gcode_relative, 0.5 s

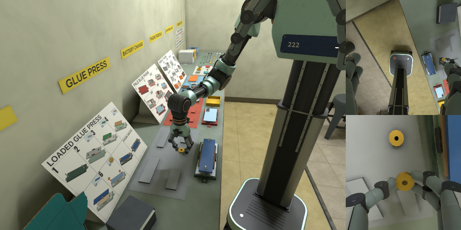R 431 -370 82, 0 0 -100, -22 97 0, 21, tips 0 -19 145, 12 19 146, -12 19 146. L 622 -16 591, 0 0 -100, 0 -100 0, 126, tips 0 75 145, 12 -74 147, -12 -74 147. Base. Camera 953 44 663, -65 -56 -51, -63 78 -5

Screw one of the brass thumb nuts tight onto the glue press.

T1 G91 G1 X1.7 Y60.4 Z11.4 A0.1 B0.1 C28.7 S5.8
T2 G91 G1 X0.2 Y0.3 Z-0.2
